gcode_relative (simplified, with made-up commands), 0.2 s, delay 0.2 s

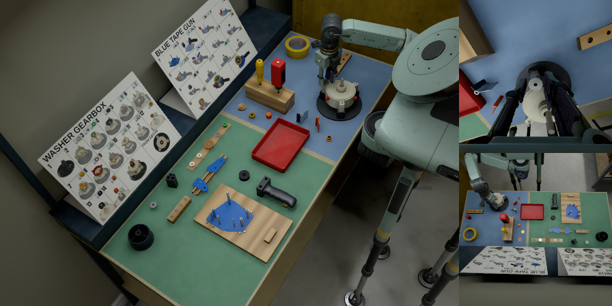R 530 -213 104, 0 0 -100, -38 -92 0, 32. Base. Camera 40 950 1343, 40 -45 -80, -82 -56 -10

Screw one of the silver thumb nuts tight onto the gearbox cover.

G91 G1 X0.0 Y0.0 Z0.0 A0.0 B0.0 C24.8 S32.4
